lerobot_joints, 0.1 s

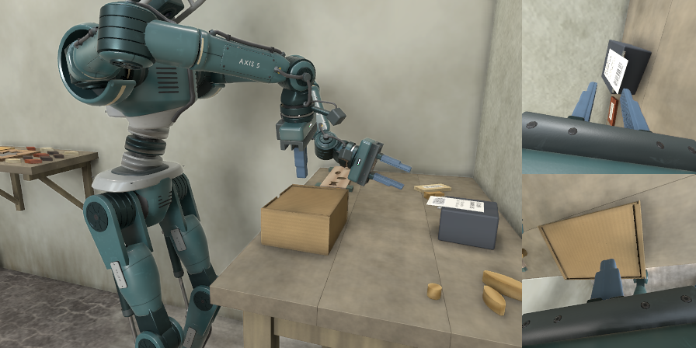R joints 97 35 -105 88 106 -68 48, 512 -116 164, 0 25 -97, 3 -97 -25, 0. L joints 91 11 -136 72 2 -47 42, 705 84 125, 95 -10 -30, -30 3 -95, 36. Torso joints 467. Base. Camera 747 -858 346, -40 89 -23, 91 41 -1
{"right_j1.pos": 97.2, "right_j2.pos": 34.6, "right_j3.pos": -105.3, "right_j4.pos": 88.1, "right_j5.pos": 106.0, "right_j6.pos": -67.7, "right_j7.pos": 47.6, "right_grip.pos": 0, "left_j1.pos": 91.1, "left_j2.pos": 11.0, "left_j3.pos": -135.7, "left_j4.pos": 72.0, "left_j5.pos": 1.8, "left_j6.pos": -47.1, "left_j7.pos": 42.0, "left_grip.pos": 33, "t1.pos": 466.9, "forward.pos": 0.0, "left.pos": 0.0, "turn_left.pos": 0.0}

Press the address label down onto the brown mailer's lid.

{"right_j1.pos": 97.1, "right_j2.pos": 34.6, "right_j3.pos": -105.3, "right_j4.pos": 88.0, "right_j5.pos": 106.0, "right_j6.pos": -67.6, "right_j7.pos": 47.6, "right_grip.pos": 0, "left_j1.pos": 84.1, "left_j2.pos": 9.9, "left_j3.pos": -130.3, "left_j4.pos": 62.0, "left_j5.pos": -1.6, "left_j6.pos": -42.4, "left_j7.pos": 39.0, "left_grip.pos": 33, "t1.pos": 467.7, "forward.pos": 0.2, "left.pos": -0.1, "turn_left.pos": 0.0}
